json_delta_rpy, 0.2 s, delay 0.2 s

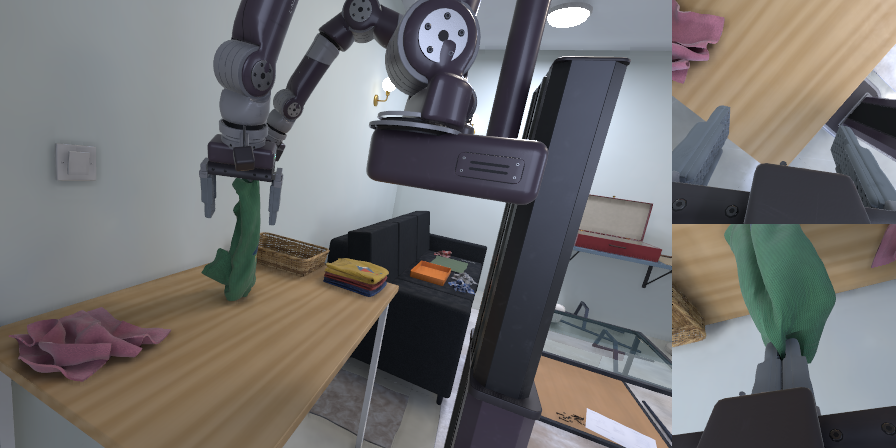R 553 -88 382, 43 1 -90, 5 100 3, 5. L 320 230 353, 17 -30 -94, -87 -50 0, 94. Base. Camera -33 670 463, 37 -91 -19, -91 -40 14

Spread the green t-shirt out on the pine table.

{"right": {"position": {"x": -38.6, "y": -1.4, "z": -19.8}, "grip": 0.05}, "left": {"position": {"x": -0.3, "y": -0.1, "z": 0.1}}}
